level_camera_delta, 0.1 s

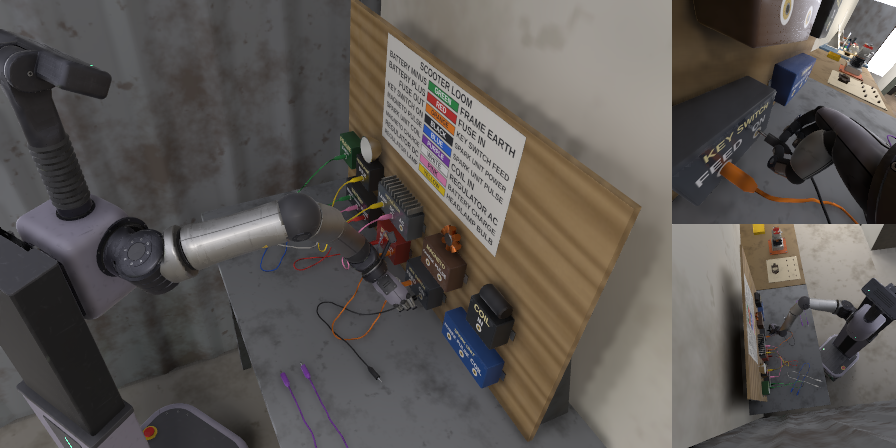R 177 992 874, 47 85 22, 44 -1 -90, 2, tips 15 28 91, 16 47 92, 6 37 56, -8 36 49. Base. Camera 1062, 0 65 76, 100 0 0

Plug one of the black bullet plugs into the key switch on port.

R505500502500500500498t501503499i501496498m500500500r500500501 B500500500
